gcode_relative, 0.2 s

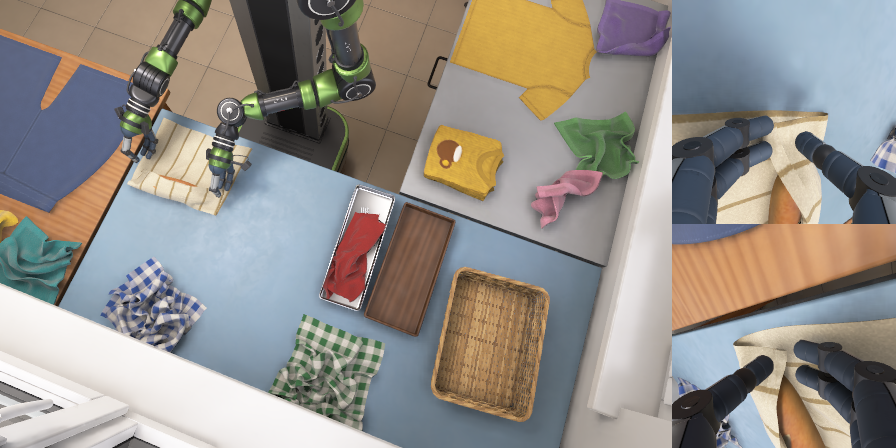R 400 -253 44, 53 0 -85, -82 26 -51, 17, tips 0 -17 146, 12 17 147, -12 16 147. L 409 11 32, 53 0 -85, 85 5 53, 18, tips 0 18 145, 12 -17 147, -12 -16 146. Base. Camera 667 463 1268, -22 -7 -97, -35 94 1

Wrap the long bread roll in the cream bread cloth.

T1 G91 G1 X-3.4 Y-0.2 Z3.3 A0.0 B0.0 C0.0 S23.6
T1 M100 (thumb) 0.0 -1.7 0.0
T1 M100 (index) 0.0 1.9 -0.1
T1 M100 (middle) 0.0 1.0 -0.1
T2 G91 G1 X-3.6 Y0.0 Z2.7 A0.0 B0.0 C0.0 S25.2
T2 M100 (thumb) 0.0 2.7 0.0
T2 M100 (index) 0.0 -2.6 0.0
T2 M100 (middle) 0.0 -2.5 0.0
